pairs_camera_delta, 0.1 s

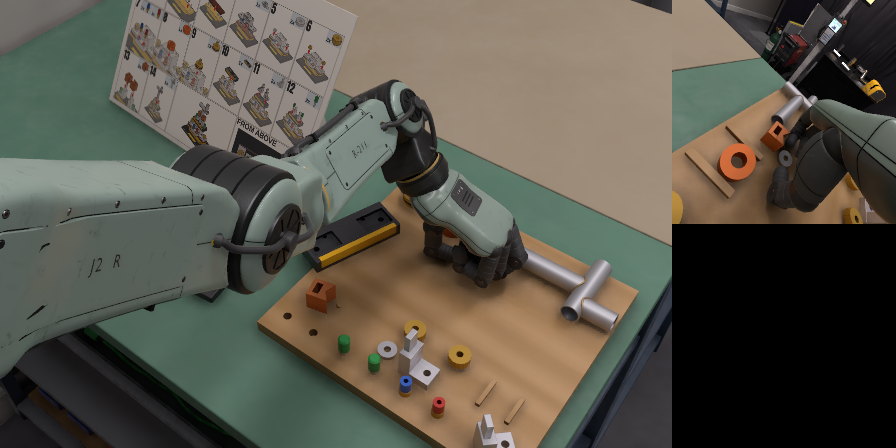R 177 59 1048, 1 69 72, 90 31 -30, 19, tips 22 30 129, 23 82 130, 8 52 90, -13 48 79. Base. Camera 819, -1 -69 -73

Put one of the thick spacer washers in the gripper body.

position x=+0 y=+0 z=+0 grip=-3 thumb thumb_x=+0 thumb_y=+3 thumb_z=+0 index index_x=+0 index_y=-3 index_z=+1 middle middle_x=+0 middle_y=+0 middle_z=+0 ring ring_x=+0 ring_y=+0 ring_z=+0 | base forward=+0 left=+0 turn_left=+0.0
